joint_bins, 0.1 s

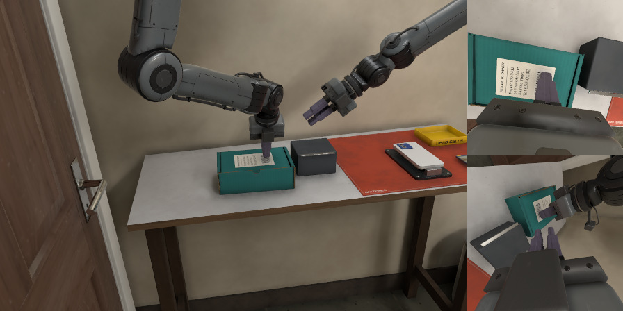R joints 30 47 -86 98 -17 6 -63, 309 -47 189, 7 82 -57, 5 57 82, 13. L joints -2 22 -55 92 11 -60 -136, 329 80 92, 34 -3 -94, -9 -100 0, 0. Torso joints 752. Base. Camera -668 272 565, 90 -9 -43, -13 -99 -7

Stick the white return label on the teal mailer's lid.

128 128 128 128 128 128 128 36 128 127 127 127 128 128 128 0 128 128 128 128
